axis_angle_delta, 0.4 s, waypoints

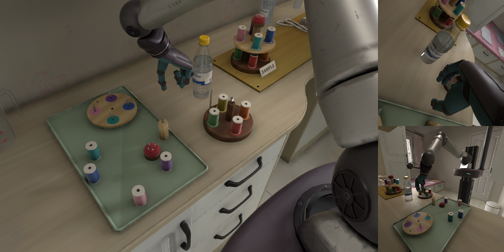R 607 -111 127, 1 12 -99, -11 -99 -12, 39, tips 15 20 124, 23 73 125, 6 74 126, -10 41 65, -21 39 59. Base. Camera 80 247 613, 54 -43 -72, -61 -79 2

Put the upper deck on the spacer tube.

position: 10.1 9.2 -4.5; rotation: 0.40 -0.13 -0.91 19.0; gripper: 3.9; thumb: 0.0 -0.1 0.0; index: 0.0 0.0 0.0; middle: -0.1 0.0 0.0; ring: 0.0 0.0 0.1; little: 0.0 0.0 0.1
base: 0.0 0.0 0.0
